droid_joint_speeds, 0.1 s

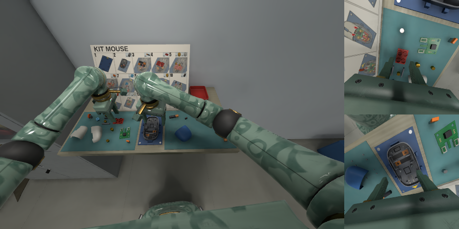R joints 69 -2 -62 79 104 -138 -44, 490 41 48, 0 0 -100, 29 96 0, 77. L joints 61 31 -44 89 110 -140 -3, 545 234 47, -1 0 -100, -100 9 1, 42. Torso joints 278. Base. Head -6 51. Camera 167 -8 486, 63 -7 -77, -11 -99 0

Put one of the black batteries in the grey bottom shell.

[0.05, 0.37, 0.10, 0.02, 0.04, 0.08, 1.63, 0.66, -0.01, 0.01, 0.01, 0.01, -0.01, 0.01, -0.01, 0.62, 0.001, 0.000, 0.000, 0.00, 0.00, 0.00]
